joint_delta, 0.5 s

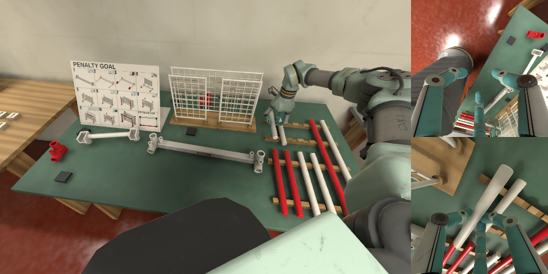R joints 90 62 -111 65 -105 85 -82, 510 -544 71, 0 1 -100, -50 -87 -1, 11, tips 0 -23 146, 6 7 143, -5 7 143. L joints 118 59 -86 107 -125 146 21, 406 328 384, 0 -1 -100, 89 45 -1, 52, tips 0 34 147, 29 -17 147, -29 -17 147. Torso joints 308. Base. Head -22 48. Camera 99 -31 611, 62 -25 -75, -38 -93 0

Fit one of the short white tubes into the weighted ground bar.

R732598463742384724569489t500522489i484486487m516486487 L500500500499500499499501i500500500m500500500 B500500500
